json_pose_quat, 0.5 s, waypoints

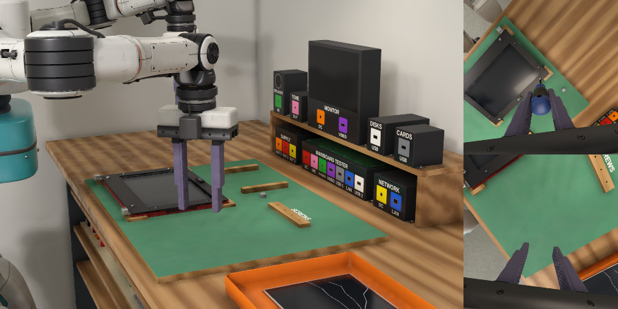R 394 -332 99, 0 0 -100, 82 -57 0, 50. L 478 132 187, 1 0 -100, 51 86 0, 31. Base. Camera 112 -1463 489, 28 93 -25, 96 -29 -2
{"right": {"position": [0.394, -0.332, 0.099], "rotation": [0.002, 0.885, 0.465, 0.001], "gripper": 0.050}, "left": {"position": [0.478, 0.132, 0.187], "rotation": [0.003, 0.267, 0.964, 0.001], "gripper": 0.031}, "base": [0.000, 0.000, 0.000]}

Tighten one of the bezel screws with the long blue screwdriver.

{"right": {"position": [0.395, -0.332, 0.098]}, "left": {"position": [0.478, 0.132, 0.194], "rotation": [0.002, 0.224, 0.975, 0.000], "gripper": 0.000}}
